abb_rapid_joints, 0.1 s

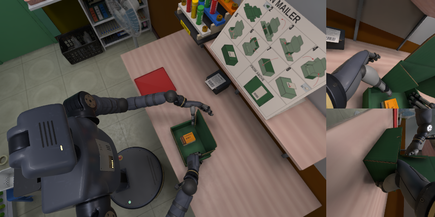R joints 17 37 -41 105 51 -38 -72, 520 -102 872, 69 4 -72, -5 100 1, 4, tips 15 33 124, 22 51 124, 5 52 125, -13 52 122, -28 51 110. L joints 18 19 -15 94 54 -44 40, 607 94 973, 15 -87 -47, -98 -18 1, 96, tips 14 18 120, 21 -105 124, 4 -106 125, -13 -107 122, -27 -101 104. Torso joints 778. Base. Camera 353 -186 1926, 6 40 -91, 95 -31 -7
T_ROB_R: MoveAbsJ [17.3,36.9,-41.5,104.9,50.7,-38.5,-72.0], vmax, fine, tool0;
T_ROB_R: g_MoveTo 3.7;
T_ROB_R: Set_thumb [14.6,32.9,124.1];
T_ROB_R: Set_index [21.9,51.4,124.3];
T_ROB_R: Set_middle [4.7,51.7,125.5];
T_ROB_R: Set_ring [-12.5,51.7,122.2];
T_ROB_R: Set_little [-28.1,51.2,109.9];
T_ROB_L: MoveAbsJ [17.6,19.4,-15.5,94.2,54.3,-44.4,40.5], vmax, fine, tool0;
T_ROB_L: g_MoveTo 96.0;
T_ROB_L: Set_thumb [14.3,18.1,120.5];
T_ROB_L: Set_index [21.3,-105.4,124.4];
T_ROB_L: Set_middle [4.0,-105.8,125.2];
T_ROB_L: Set_ring [-12.5,-107.1,121.6];
T_ROB_L: Set_little [-27.4,-101.3,103.9];
Set_torso [777.6];
Set_base [0.0,0.0,0.0];

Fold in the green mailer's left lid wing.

T_ROB_R: MoveAbsJ [16.1,36.5,-41.8,103.3,49.8,-35.8,-73.3], vmax, fine, tool0;
T_ROB_R: g_MoveTo 0.0;
T_ROB_R: Set_thumb [18.2,63.2,110.5];
T_ROB_R: Set_index [20.0,39.3,118.2];
T_ROB_R: Set_middle [4.1,43.4,120.6];
T_ROB_R: Set_ring [-11.7,47.0,120.2];
T_ROB_R: Set_little [-27.3,48.8,109.0];
T_ROB_L: MoveAbsJ [21.2,17.4,-16.6,89.0,54.0,-43.6,39.4], vmax, fine, tool0;
T_ROB_L: Set_thumb [16.3,13.1,122.5];
T_ROB_L: Set_index [21.3,-105.7,124.5];
T_ROB_L: Set_middle [4.1,-106.0,125.2];
T_ROB_L: Set_ring [-12.5,-106.1,121.7];
T_ROB_L: Set_little [-28.2,-104.4,101.8];
Set_torso [776.6];
